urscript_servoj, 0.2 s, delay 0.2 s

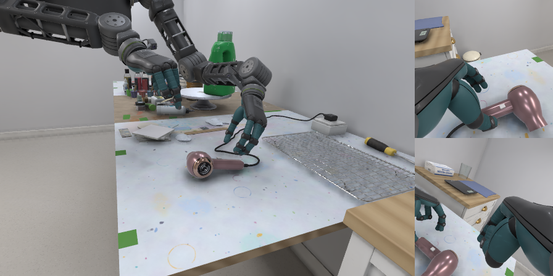R joints 69 3 -92 76 -163 47 -97, 595 203 190, 24 31 -92, 89 31 34, 0, tips 21 44 81, 18 48 125, 6 44 74, -10 40 66. L joints 18 25 5 76 55 -64 -8, 606 351 82, -1 -48 -88, -100 2 0, 57, tips 15 -11 124, 24 -83 125, 7 -83 125, -10 -40 66. Torso joints 533. Camera 1087 80 308, -86 35 -36, 36 93 4
servoj([1.2038, 0.0443, -1.6087, 1.3236, -2.8482, 0.8266, -1.6920]) # right
rq_move(255) # right
set_thumb([0.021, 0.044, 0.081]) # right
set_index([0.018, 0.048, 0.125]) # right
set_middle([0.006, 0.044, 0.074]) # right
set_ring([-0.010, 0.040, 0.066]) # right
servoj([0.3081, 0.4315, 0.0797, 1.3205, 0.9646, -1.1197, -0.1363]) # left
rq_move(103) # left
set_thumb([0.015, -0.011, 0.124]) # left
set_index([0.024, -0.083, 0.125]) # left
set_middle([0.007, -0.083, 0.125]) # left
set_ring([-0.010, -0.040, 0.066]) # left
set_torso([0.533])

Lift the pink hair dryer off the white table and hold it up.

servoj([1.2032, 0.0452, -1.6088, 1.3254, -2.8488, 0.8278, -1.6916]) # right
set_thumb([0.021, 0.044, 0.080]) # right
set_middle([0.006, 0.044, 0.075]) # right
servoj([0.3001, 0.4141, 0.0708, 1.3021, 0.9567, -1.0905, -0.1499]) # left
rq_move(129) # left
set_thumb([0.015, -0.016, 0.124]) # left
set_index([0.024, -0.078, 0.125]) # left
set_middle([0.007, -0.078, 0.125]) # left
set_ring([-0.010, -0.041, 0.066]) # left
